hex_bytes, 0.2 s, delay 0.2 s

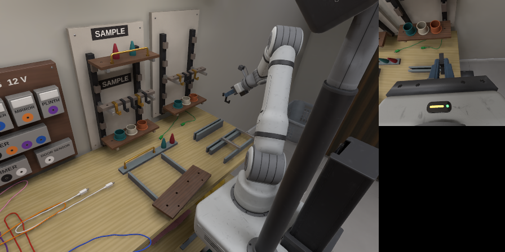R 255 558 1177, -56 70 45, 64 3 76, 11. Base. Camera 793, 4 55 83, 100 -8 0

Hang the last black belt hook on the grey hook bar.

A4C7DB86C7E37ED7F9FFB800800800
